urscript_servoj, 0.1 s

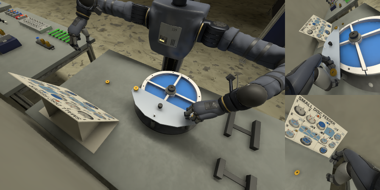R joints 112 83 -85 128 78 -88 55, 439 -350 242, 0 0 -100, 98 -20 0, 36, tips 15 21 124, 24 72 125, 6 72 125, -10 40 66, -22 39 60. L joints 93 78 -90 109 114 -64 -39, 463 302 130, -1 0 -100, -42 91 1, 36, tips 15 -21 124, 24 -72 125, 6 -72 125, -10 -41 65, -22 -39 58. Torso joints 604. Base. Camera 815 230 641, -52 -30 -80, -51 86 1
servoj([1.9593, 1.4450, -1.4897, 2.2271, 1.3652, -1.5427, 0.9546]) # right
rq_move(160) # right
set_thumb([0.015, 0.021, 0.124]) # right
set_index([0.024, 0.072, 0.125]) # right
set_middle([0.006, 0.072, 0.125]) # right
set_ring([-0.010, 0.040, 0.066]) # right
set_little([-0.022, 0.039, 0.060]) # right
servoj([1.6276, 1.3586, -1.5690, 1.8946, 1.9949, -1.1092, -0.6855]) # left
rq_move(159) # left
set_thumb([0.015, -0.021, 0.124]) # left
set_index([0.024, -0.072, 0.125]) # left
set_middle([0.006, -0.072, 0.125]) # left
set_ring([-0.010, -0.041, 0.065]) # left
set_little([-0.022, -0.039, 0.058]) # left
set_torso([0.604])
set_base([0.000, 0.000, 0.0000])

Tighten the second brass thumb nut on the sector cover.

servoj([1.9588, 1.4443, -1.4901, 2.2265, 1.3641, -1.5421, 0.9545]) # right
set_ring([-0.010, 0.040, 0.065]) # right
set_little([-0.021, 0.039, 0.060]) # right
servoj([1.6390, 1.4333, -1.5733, 2.0672, 1.6838, -0.9821, -0.1208]) # left
set_ring([-0.010, -0.041, 0.066]) # left
set_little([-0.021, -0.039, 0.059]) # left
set_base([0.000, 0.000, 0.0002])
